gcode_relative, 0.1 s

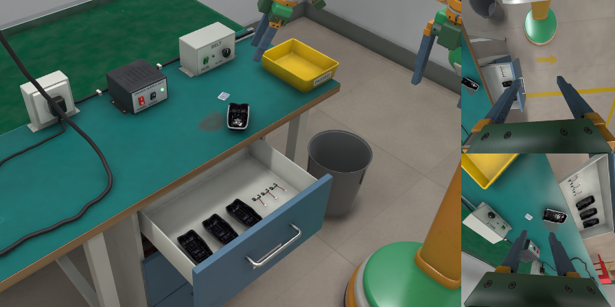R 310 -470 343, 21 -28 -94, 62 78 -9, 46. L 274 -53 443, 0 0 -100, 0 100 0, 80. Camera 1041 244 961, -50 -54 -68, -75 66 2

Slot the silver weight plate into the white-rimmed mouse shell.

T1 G91 G1 X3.5 Y-15.3 Z-3.7 A-1.8 B-3.0 C-5.9 S46.0
